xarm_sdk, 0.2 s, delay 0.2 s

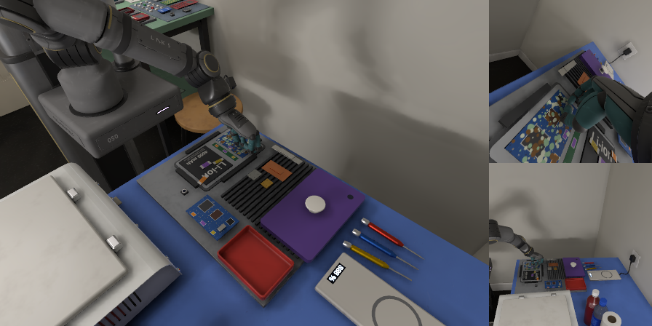R 453 152 13, 0 1 -100, 100 3 0, 0, tips 15 30 91, 16 47 92, 5 37 56. Base. Camera 807 -229 501, -48 51 -71, 75 67 -3
arm.set_servo_cartesian([452.5, 151.7, 13.0, 179.9, -0.3, 92.0])
arm.set_gripper_position(0)
arm.move_thumb(14.7, 30.1, 90.5)
arm.move_index(15.5, 47.3, 91.6)
arm.move_middle(5.4, 36.6, 55.7)
base.move(0.0, 0.0, 0.0)

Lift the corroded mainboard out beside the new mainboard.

arm.set_servo_cartesian([452.9, 151.7, 31.7, 179.9, -0.3, 92.0])
arm.move_thumb(17.9, 48.9, 77.8)
arm.move_index(19.7, 29.9, 78.8)
arm.move_middle(5.4, 37.7, 52.6)
